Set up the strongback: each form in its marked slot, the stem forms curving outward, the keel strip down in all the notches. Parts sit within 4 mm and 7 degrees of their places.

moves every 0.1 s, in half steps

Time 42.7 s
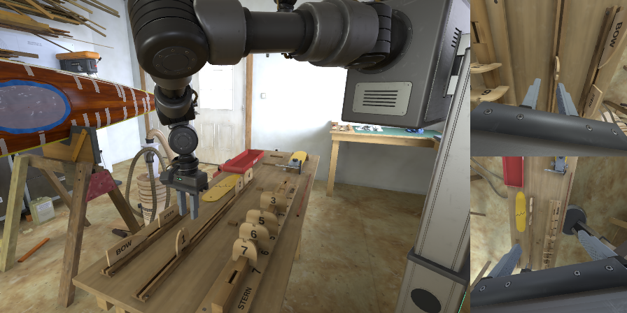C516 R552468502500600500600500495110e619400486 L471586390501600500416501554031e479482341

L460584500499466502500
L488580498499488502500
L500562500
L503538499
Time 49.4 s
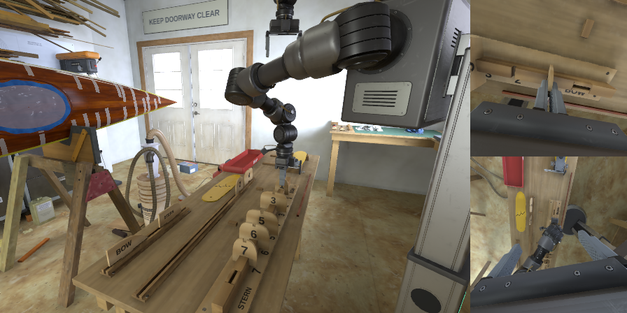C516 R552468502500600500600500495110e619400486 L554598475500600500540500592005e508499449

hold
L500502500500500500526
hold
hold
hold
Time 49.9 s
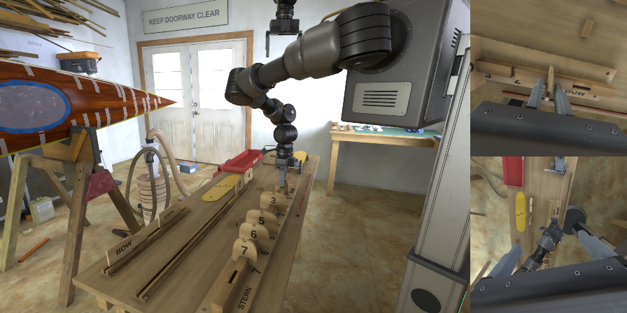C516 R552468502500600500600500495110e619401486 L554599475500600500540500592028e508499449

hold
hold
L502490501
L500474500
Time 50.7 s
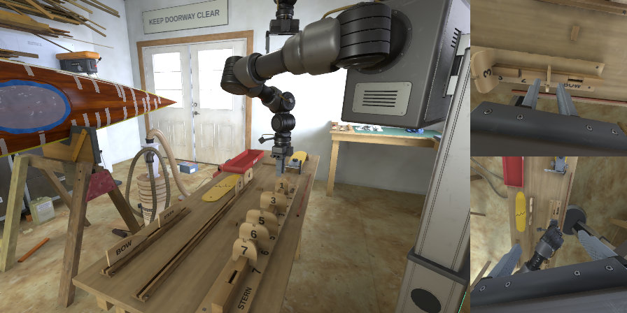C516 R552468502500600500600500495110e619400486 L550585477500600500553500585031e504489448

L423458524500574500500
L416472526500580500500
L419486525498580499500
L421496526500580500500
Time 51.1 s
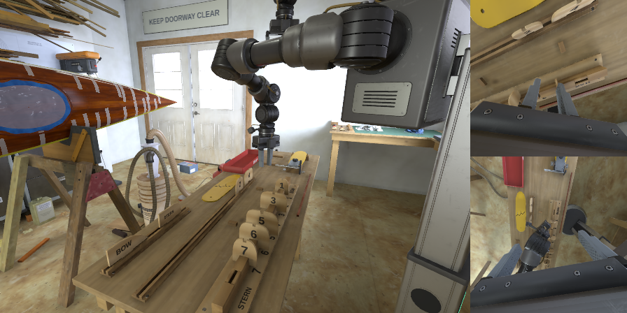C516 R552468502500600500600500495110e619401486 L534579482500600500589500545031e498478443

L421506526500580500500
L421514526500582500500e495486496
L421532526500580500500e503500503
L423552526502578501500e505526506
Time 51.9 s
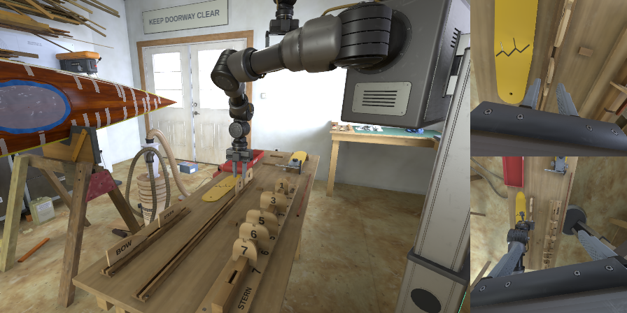C516 R551469502500600500600500495110e619401486 L509598490501600500592499460031e499489443

L503538499
hold
L502502501
L500500500
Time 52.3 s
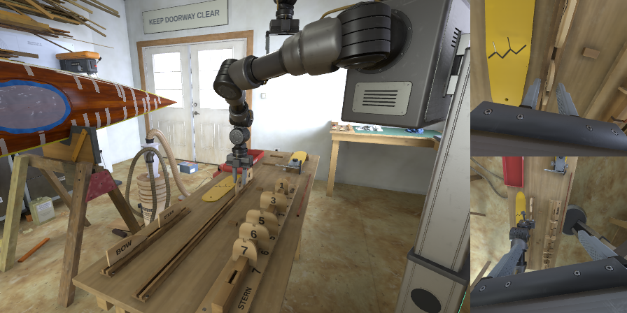C516 R552468502500600500600500495110e619400486 L509603490500600500592500461031e500494443

hold
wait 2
L500500500500502500468
hold
hold
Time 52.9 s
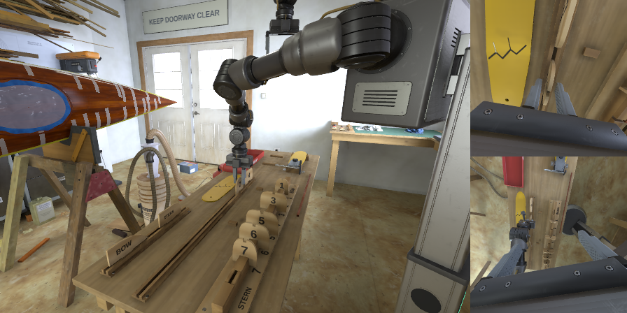C516 R552468502500600500600500495110e619400486 L509603490500600500592500460019e500494443

hold
hold
hold
L502488501
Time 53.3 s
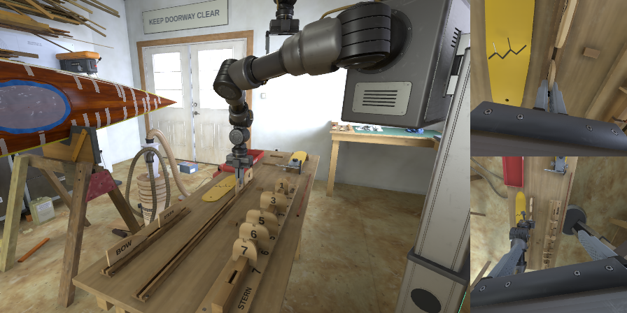C516 R552468502500600500600500495110e619400486 L509603490500600500592500460005e500494443

L502470501
L508446494500490500500
L521422481498474499500
L538416466498454499500
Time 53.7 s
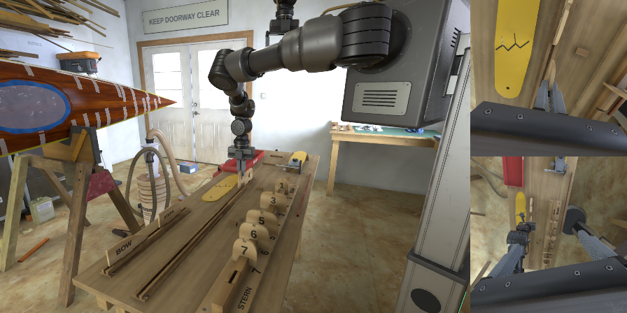C516 R552468502500600500600500495110e619400486 L511591488500600500596500472005e497487441

L557424453500434500500
L568442444500422500500
L571458440498416499500
L572472438498414499500e491498489
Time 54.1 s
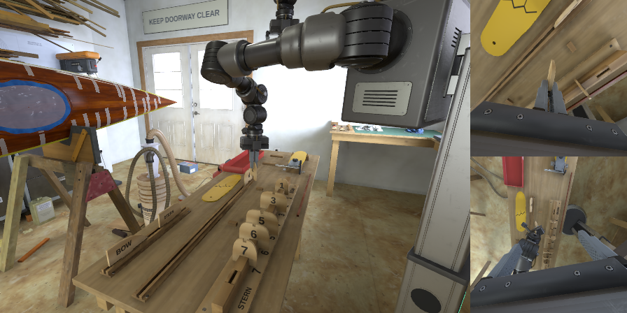C516 R552468502500600500600500495110e619400486 L525579476500600501597500526005e491482435

L572484438498414499500
L573494441498414499500e505510506
L571506440498416499500e514508517
L565526445500422500500e522518524
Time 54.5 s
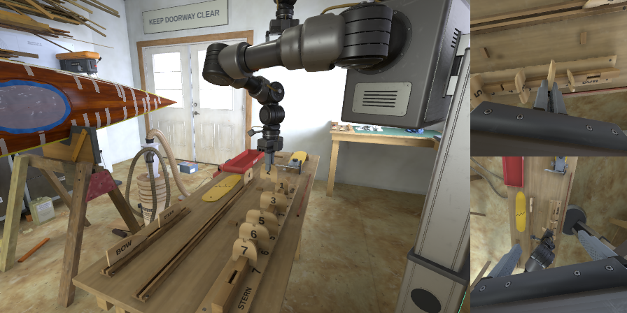C516 R552468502500600500600500495110e619401486 L539579464500600500565500576005e492483436

L559548451500432500500
L542558467498450499500
L520552483498474499500
L504536495
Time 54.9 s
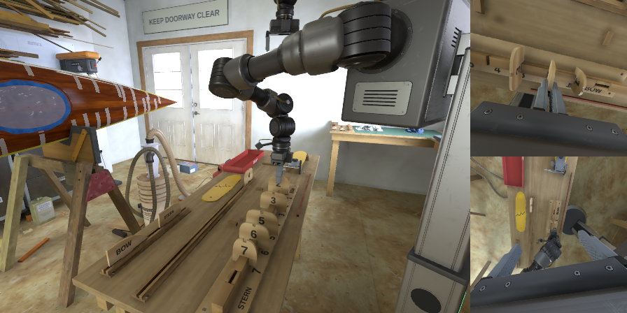C516 R552468502500600500600500495110e619400486 L546590458500600499540501592005e496493439

hold
hold
hold
hold
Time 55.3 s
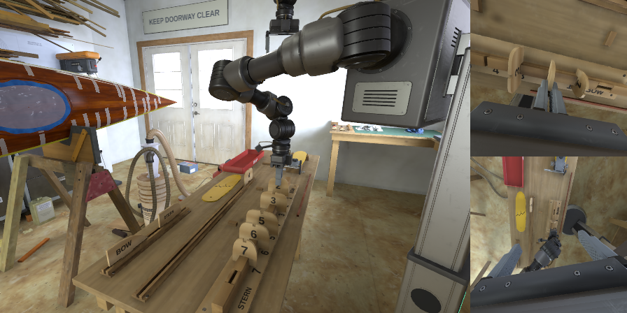C516 R552468502500600500600500495110e619400486 L546591458500600500540500592005e496495438

hold
L499502502
L499506502
L502510501
L502510501
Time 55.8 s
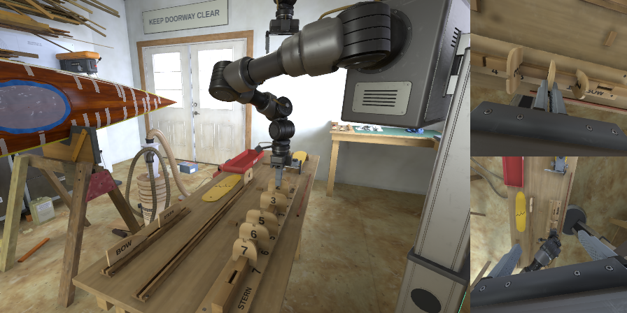C516 R552468502500600500600500495110e619400486 L546592458500600500540501592005e496495438

L502512501
L500512500
L500512500
L500512500
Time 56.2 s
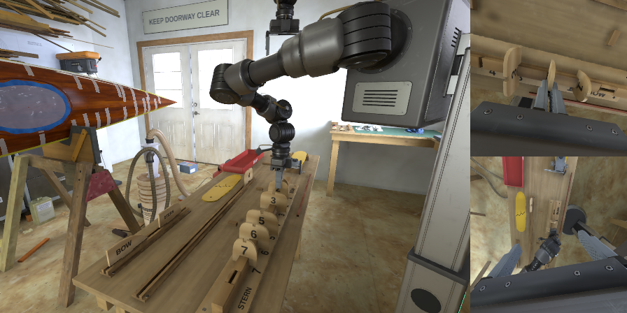C516 R552468502500600500600500495110e619400486 L546594458500600500540501592005e497497438

L500512500
L500512500
L500512500
L500512500
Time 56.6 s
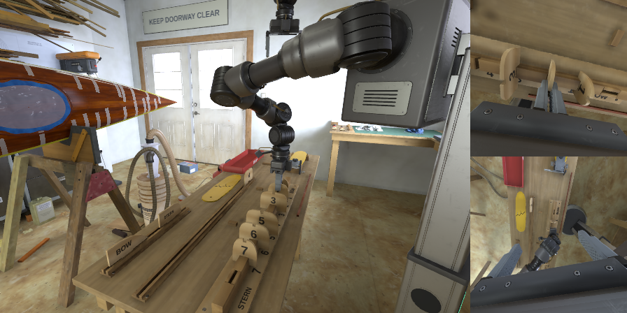C516 R552468502500600500600500495110e619400486 L546597458500600500540501592005e497499438

L500510500
hold
hold
hold
hold
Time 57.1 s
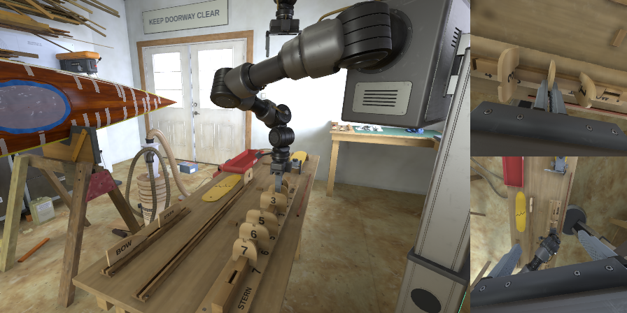C516 R552468502500600500600500495110e619400486 L546598458500600500540500592005e497500437

hold
L500502500
hold
hold
L500500500
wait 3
L500500500500500500526
hold
hold
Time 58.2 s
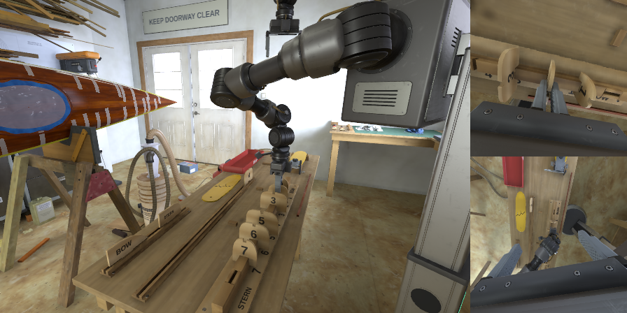C516 R552468502500600500600500495110e619400486 L546598458500600499540501592016e497500437

hold
hold
hold
L500492500
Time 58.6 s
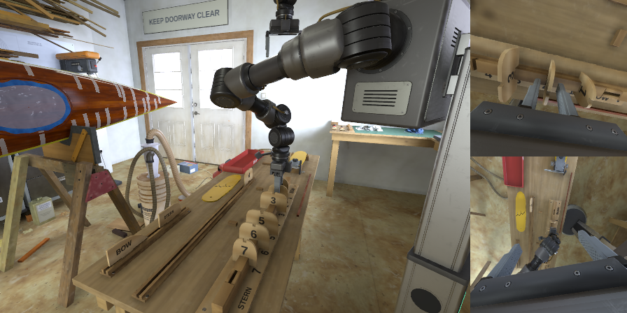C516 R552468502500600500600500495110e619400486 L546598458500600499540501592031e497500437

L500476500
L498454506502496501500
L495428517500488500500
L484414537500472500500
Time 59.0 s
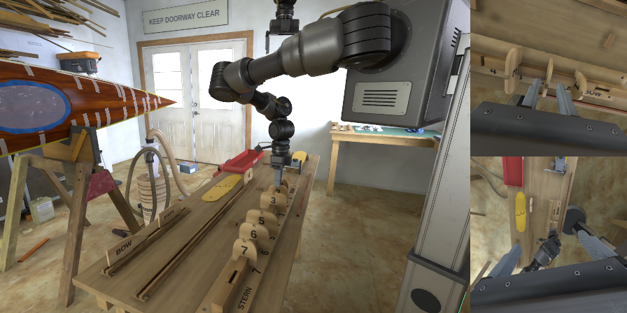C516 R552468502500600500600500495110e619400486 L546589460500600500537500593031e496494438

L470422568500448500500e499418516
L460440594500428500500e511424524
L453462609500418500500e518454524
L453482611500418500500e521488521
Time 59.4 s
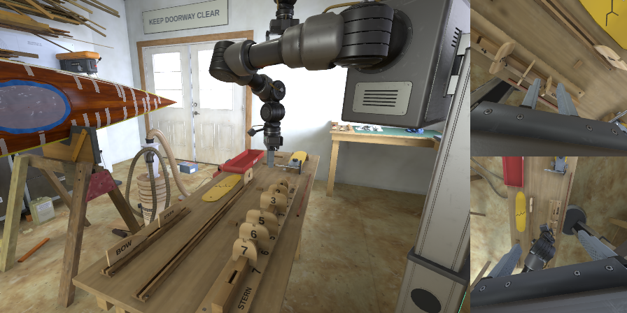C516 R552468502500600500600500495110e619400486 L538576477500600500492500600031e497480442

L452498609500416500500e530508530
L453512609500418500500
L453526609500418500500
L455538603502422501500
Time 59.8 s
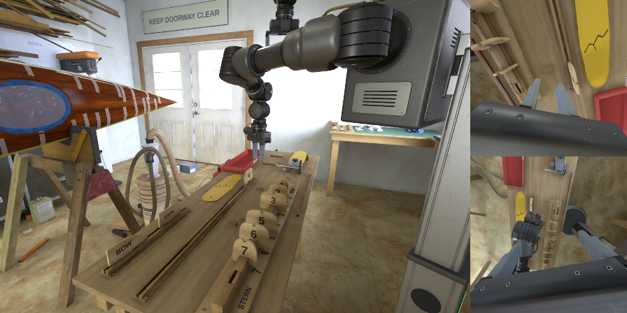C516 R552468502500600500600500495110e619401486 L528578500501600499437501578031e506484450

L463548587501432503500e577538549
L469556574499442502500e597536553
L476566557501456503500e600552548
L485580535501474503500e603574534
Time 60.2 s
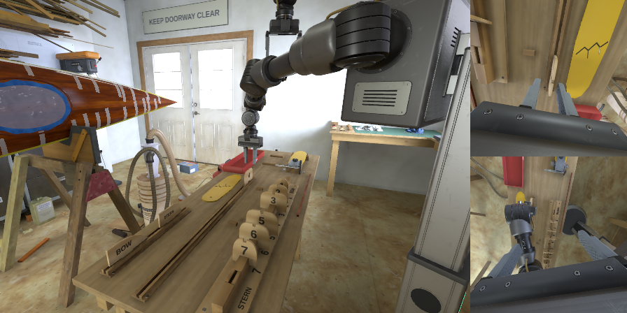C516 R552468502500600500600500495110e619400486 L522589516501600499410501544031e525493461

L493586517501488503500
L498570508
L499544502
L500522500502502501500
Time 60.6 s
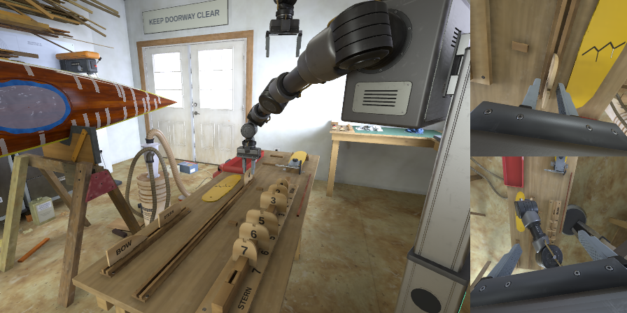C516 R552468502500600500600500495110e619400486 L521602518500600499408500539031e541507463

hold
hold
hold
L500502500500500500468
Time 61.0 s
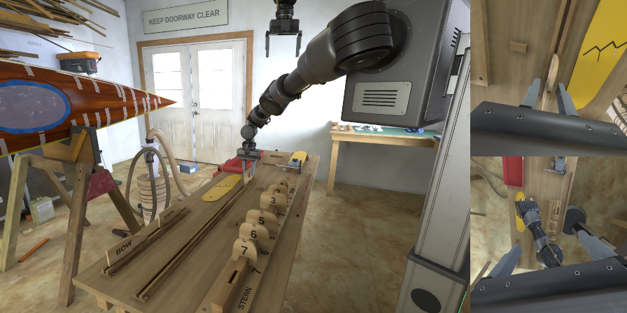C516 R552468502500600500600500495110e619400486 L521603518500600500408500539031e541508463

hold
hold
hold
hold
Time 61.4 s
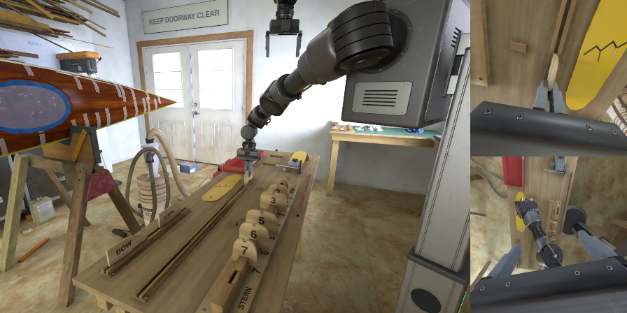C516 R552468502500600500600500495110e619400486 L521603518500600500408500539006e541508463

hold
L501498498
L501484498
L501468498e466464502
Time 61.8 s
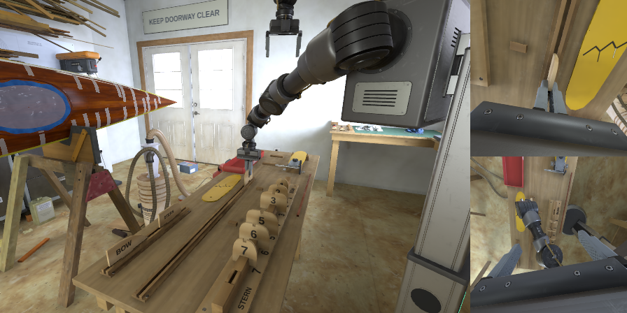C516 R552468502500600500600500495110e619400486 L521602518500600500408500539005e540507463

L500454485498506499500e423440491
L504442474498512499500
L504436459500520500500
L508438435501530498500e381450444
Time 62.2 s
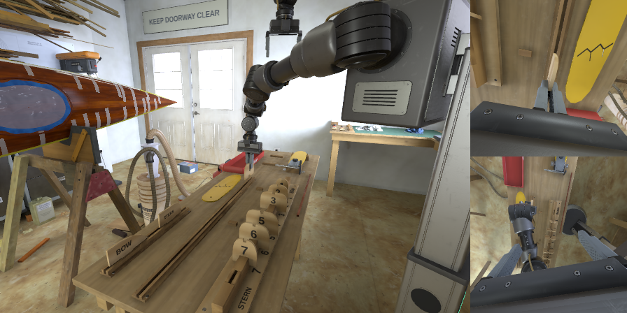C516 R552468502500600500600500495110e619400486 L521592514499600500411500546005e521494459

L510442413501540498500
L511448397500550500500
L515456385498554499500
L515464377496558499500
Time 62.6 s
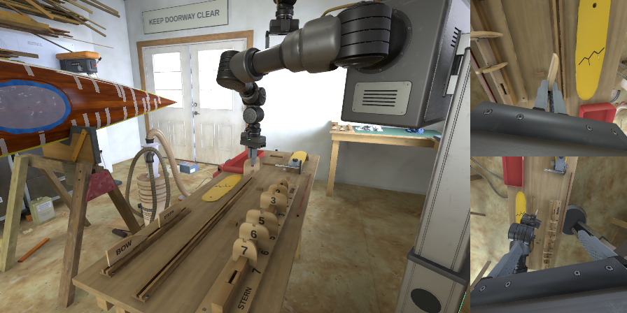C516 R551468502500600500600500495110e619400486 L523581494499600501431499572005e500486444

L516470375496558499500
L514476374498558499500
L515482373498560499500
L515490371496560499500
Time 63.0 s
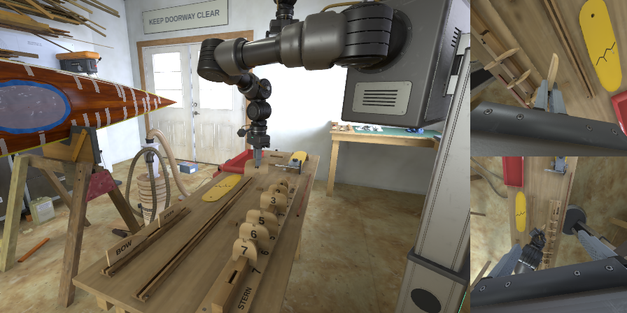C516 R552468502500600500600500495110e619400486 L526575469499600502467498594005e487481430

L517496371496560499500
L517504371496560499500
L516512373498558499500
L515526377498558499500
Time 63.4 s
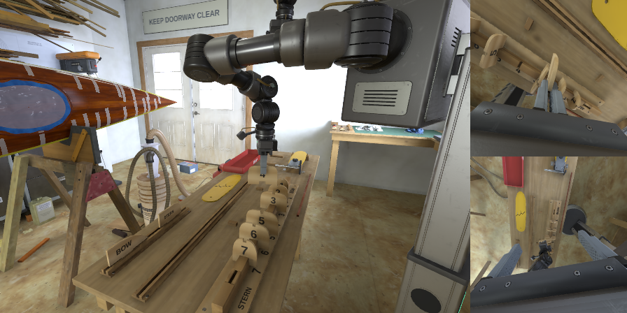C516 R552468502500600500600500495110e619400486 L529575443500600501508499600005e480482417

L514538387498554499500
L511554411498540499500
L508562442498526499500
L505556472
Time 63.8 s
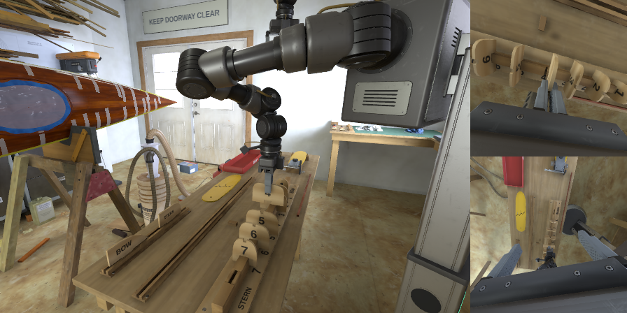C516 R552468502500600500600500495110e619400486 L532585425500600500538500593005e478494407

L502542492500504500500
L500522500
hold
L500500500
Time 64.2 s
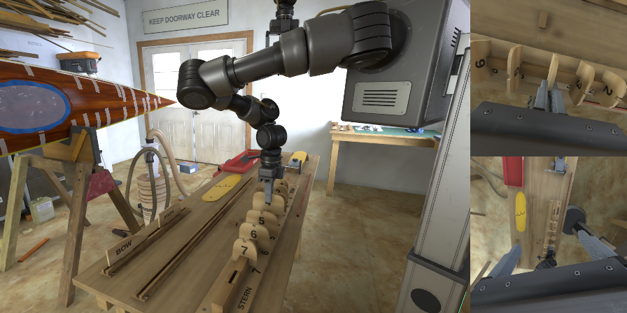C516 R552468502500600500600500495110e619400486 L532591424500600500540500592005e478499405

hold
hold
L502500501
L502502501
